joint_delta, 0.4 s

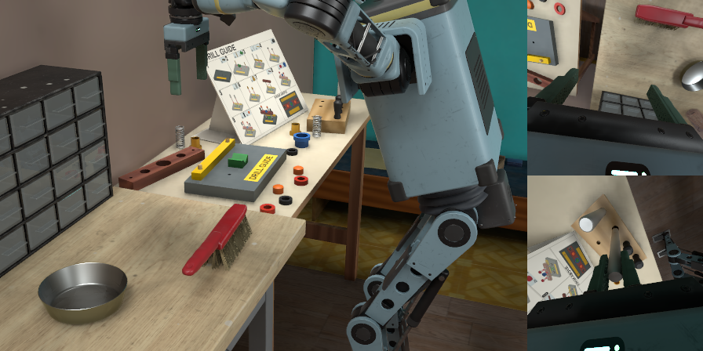R joints 114 97 -88 102 91 -95 -70, 344 -590 229, 0 0 -100, -97 26 0, 19. L joints 8 122 23 101 122 -91 22, 408 438 404, 0 0 -100, 0 100 0, 110. Torso joints 455. Base. Camera -208 1658 786, 32 -86 -40, -94 -35 0

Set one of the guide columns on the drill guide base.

R501414543537519460400494 L500500500500500500500500
